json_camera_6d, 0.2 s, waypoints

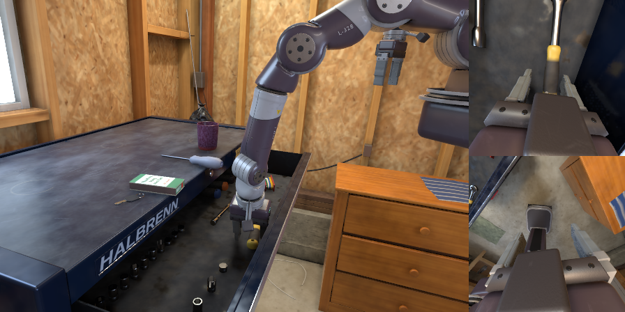R 491 -242 966, -5 95 31, 76 -17 63, 94. L 44 216 800, 4 84 55, 96 13 -26, 60. Camera 1285, 4 -95 -31
{"right": {"position": [0.491, -0.242, 0.966], "rotation": [-0.649, -0.262, 0.715, 0.760, -0.167, 0.628], "gripper": 0.094}, "left": {"position": [0.044, 0.216, 0.800], "rotation": [0.284, -0.535, 0.796, 0.958, 0.125, -0.257], "gripper": 0.060}}

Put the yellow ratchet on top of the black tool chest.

{"right": {"position": [0.491, -0.242, 0.966], "rotation": [-0.649, -0.262, 0.715, 0.760, -0.167, 0.629], "gripper": 0.094}, "left": {"position": [0.044, 0.216, 0.798], "rotation": [0.275, -0.536, 0.798, 0.961, 0.121, -0.250], "gripper": 0.020}}
